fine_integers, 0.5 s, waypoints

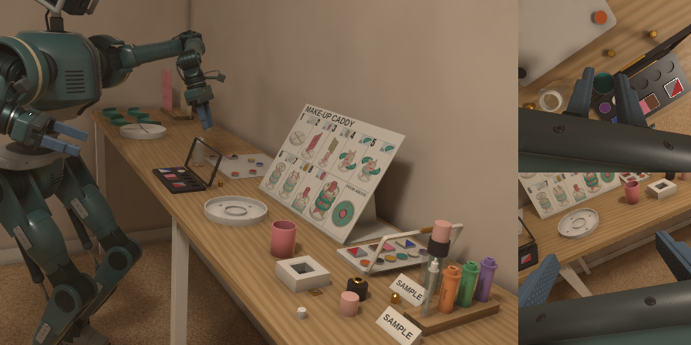R 385 -404 225, 83 44 -35, 47 -88 -1, 110. L 454 165 168, 33 0 -94, -3 -100 -1, 25. Base. Camera 1028 -1266 509, -25 92 -31, 96 28 7
38525,-40407,22512,-22991,-5666,-15981,11000,45364,16484,16793,-30943,449,-5271,2477,0,0,0

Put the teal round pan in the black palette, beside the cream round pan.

38523,-40427,22482,-22991,-5662,-15978,11000,40497,9672,10343,-30989,1377,-5334,2075,-2,26,-4
